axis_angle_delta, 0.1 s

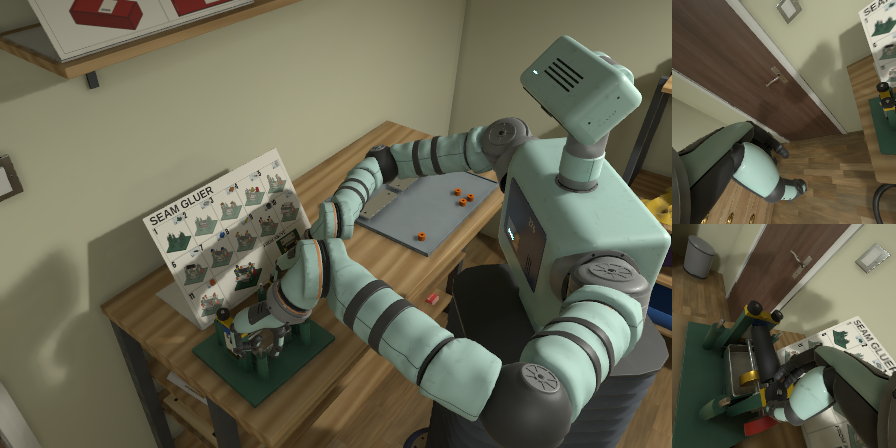R 524 -97 158, -1 0 -100, 100 -9 -1, 24, tips 10 21 104, 20 57 105, 5 57 105. L 558 233 346, 0 0 -100, -100 0 0, 21, tips 13 -16 104, 13 -62 105, 5 -37 62. Base. Camera 463 763 992, -3 -79 -61, -100 4 0

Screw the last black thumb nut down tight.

right position: 0.0 -0.2 0.1; rotation: 0.00 -0.02 1.00 27.0; gripper: 2.8; thumb: 0.0 -0.2 -0.1; index: 0.0 0.2 0.0; middle: 0.0 0.2 0.0
left position: -0.1 -0.1 0.1; gripper: 2.1; thumb: 0.0 0.0 0.0; index: 0.0 0.0 0.0; middle: 0.0 0.0 0.0
base: 0.0 0.0 0.0
